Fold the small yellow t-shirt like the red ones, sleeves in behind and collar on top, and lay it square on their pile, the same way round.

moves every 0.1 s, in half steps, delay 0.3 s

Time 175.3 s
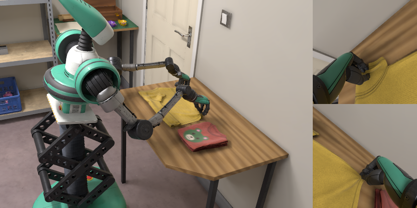C530 R579749654517598508589481543000t514545624i522550626m502551626r488547622l473549609e497729577 L559756730501600502410502456004t515465625i521447625m504446625r488443622l472441609e452714712

L490506497t500496499i499504499m500502499r500506500l500506500
Lt502479492i498514494m501506496l501505500
Lt505464482i497522490m501511494
Lt507454473i496528485m501514492
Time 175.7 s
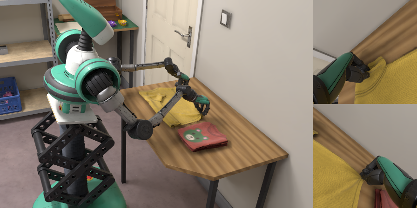C530 R579749654517598508589481543000t514545624i522550626m502551626r488547622l473549609e497729577 L558755729502600502410502456000t515463626i522448626m504449627r488450622l472447609e450715712

Lt507455473
Lt507456473
hold
L498504499m500514492
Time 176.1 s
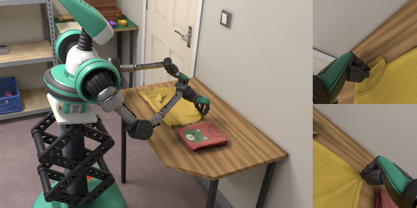C530 R579749654517598508589481543000t514545624i522550626m502551626r488547622l473549609e497729577 L558756729502600502410502456000t514461625i522449626m504450626r488453622l473451609e450715712

L498498499501500498500
L496488499501500496500
L494476498502500494500
L490466497502500492500
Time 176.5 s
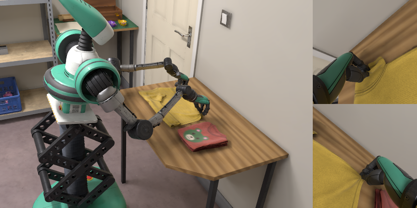C530 R579749654517598508589482543000t514545624i522550626m502551626r488547622l473549609e497729577 L558756729502600502410503456000t514460624i522449626m503450626r488453622l473451609e450715712

R498498499 L485460493505500491500
R496498499501500498500 L480458489506500489500
R494496498 L475458486506500489500
R493494496501500496500 L470460484506500489500e464514520
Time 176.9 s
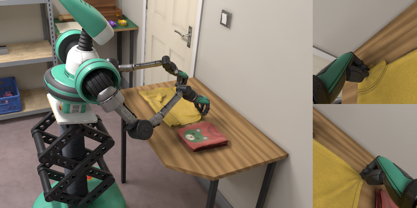C530 R579749654517598508589481543000t514545624i522550626m502551626r488547622l473549609e497729577 L556749728508600504411509456000t514460624i522449626m503450626r488453622l473451609e446717714

R489494494504500495500 L464464482504502489500
R487494494504500493500 L460468481504502489500
R485492493505500491500 L457472478506500489500
R482494492505500491500 L453478476506500489500
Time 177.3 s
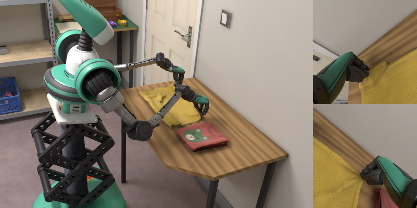C530 R578748653519598510588478542000t514545624i522550626m502551626r488547622l473549609e495730575 L550740725517598509412519457000t514460624i522449626m503450626r488453622l473451609e438721718

R480494489505500491500 L451484476506500489500
R480496489505500491500 L449490475504500489500
R480498491503500490500 L453496476504500489500
R480500491503500490500 L457500478505500491500
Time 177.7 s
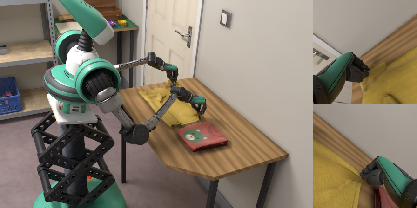C530 R574746651526596513586471542000t514545623i522550626m502551626r488547622l473549609e491733571 L540735721526596513414529458000t514460624i522449626m503450626r488453622l473451609e428725720

R482502492505500491500 L462502481504500493500
R485502493504500493500 L470504484502500492500
R491502495 L482504490
R496500499501500498500
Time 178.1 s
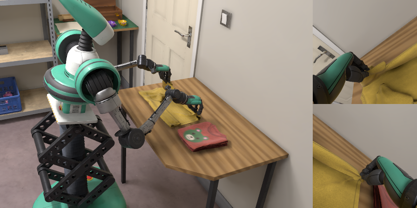C530 R570746650533593516584463541000t514545623i522550626m502551626r488547622l473549609e486735566 L531734716533593517416537459000t514460624i522449626m503450626r488453622l473451609e417728720

R500500500
hold
hold
hold
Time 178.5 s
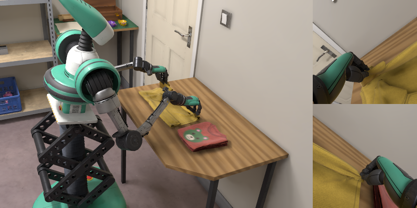C530 R569746649535592517583461540000t514545623i522550626m502551626r488547622l473549609e485736565 L529735715535592517417539459000t514459624i522449626m503450626r488453622l473451609e414729720

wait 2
R499496497503500499500 L494496500503500499500
R495492496504500495500 L485494499504500495500
R492492493504500493500 L481496500502500492500
R490494492502500492500 L479498500502500492500
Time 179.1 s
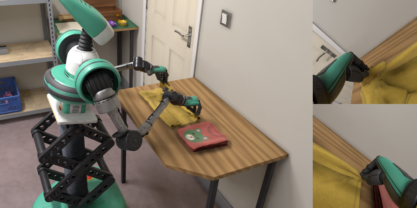C530 R569746649535592517583461540000t514545623i522550626m502551626r488547622l473549609e485736565 L528735715535592518417539460000t514459624i522449626m503450626r488453622l473451609e414729720

R490498492502500492500 L480500496504500493500e471496505
R487502494504500493500 L480504491504500495500e472498503
R487502494504500493500 L482508492502500494500
R487506494502500494500 L483512493502500494500
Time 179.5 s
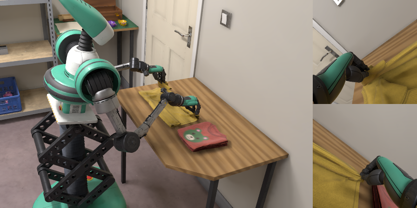C530 R567745648540590519581456539000t514545623i522550626m502551626r488547622l473549609e481737562 L524734715540589520420545461000t514459624i522449626m503449626r488453622l473451609e407729721

R489506494502500494500 L485512493502500494500
R491508495e491502489 L487512494501500496500
R494506498503500499500e496500492 L493506496
hold
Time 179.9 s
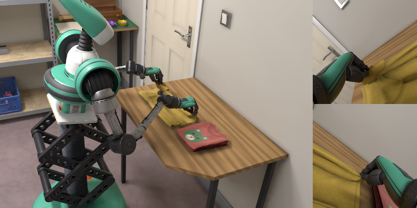C530 R565746646544587521578451538000t514545623i522550626m502551626r488547622l473549609e477738560 L521737713544587521422549462000t514459624i522449626m503449626r488453622l473451609e402730720

L500500500
hold
hold
hold
hold
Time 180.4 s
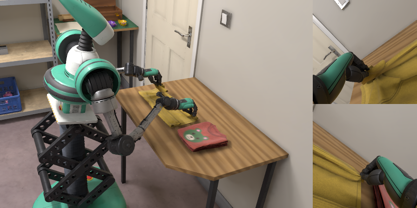C530 R564746646545587522578450538000t514545623i522550626m502551626r488547622l473549609e477738558 L520738713544587522422549462000t514459624i522449626m503449626r488453622l473451609e400730720

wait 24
R500502500501500498500 L498506499503500499500
R498506499 L496512499503500497500
R496508499501500496500 L495516496501500496500
R496510499 L495520496501500496500
R498512499501500496500 L494522498501500496500
R498512499504500495500 L495524496501500496500
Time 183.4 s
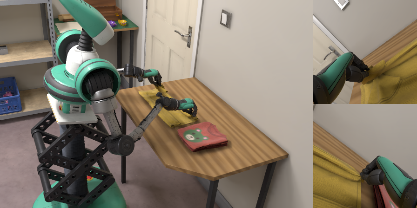C530 R564747646546586522578449538000t514545623i522550626m502551626r488547622l473549609e475738558 L519739713546586523423551462000t514459624i522449626m503449626r488453622l473451609e399731719

R496512499 L495524496501500496500
R496512499501500496500 L493522496501500496500
R498510499501500496500 L495518496503500497500
R498508499 L497514497501500496500
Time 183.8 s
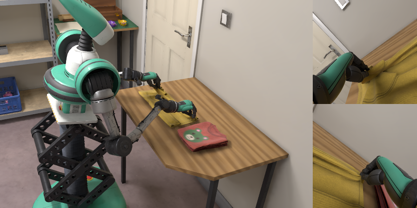C530 R564750646548584524576446537000t514545623i522550626m502551626r488547622l473549609e473739558 L519744712548584524424554463000t513459624i522449626m503449626r488453622l473451609e395732717

R498504499501500498500
L500502500
hold
hold
